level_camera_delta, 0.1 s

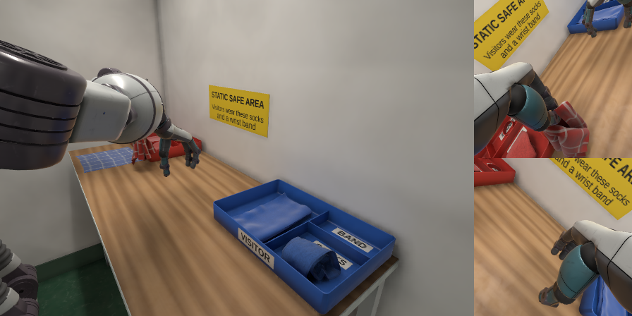R -198 347 816, -1 100 -1, 63 1 78, 79, tips 22 8 153, 30 107 154, 5 107 155. L -400 300 1080, -1 100 -1, -100 -1 -2, 0, tips 20 -46 154, 29 -62 155, 5 -59 153. Base. Camera 477, 0 36 93, 100 -1 0

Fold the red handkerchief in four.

R500500500500500500501t500500500i500500500m500500500 L533500489500507499501t505466486i500522490m501508496 B500500500
